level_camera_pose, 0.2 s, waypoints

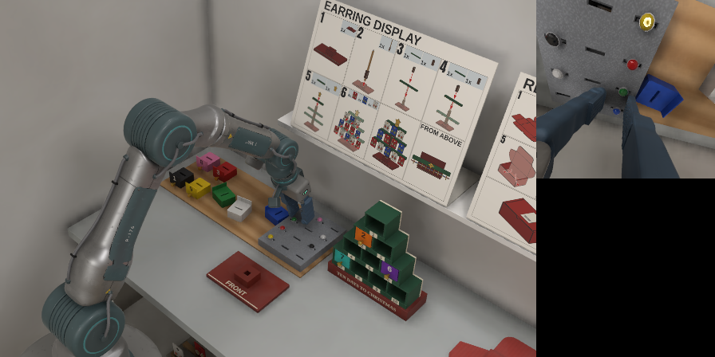R 69 1230 1418, 20 95 22, -73 -1 68, 32. Base. Camera 1277, 0 62 78, 100 0 0
R517808605520595522427499568032 B500500500

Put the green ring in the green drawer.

R518808604523595520428503569032
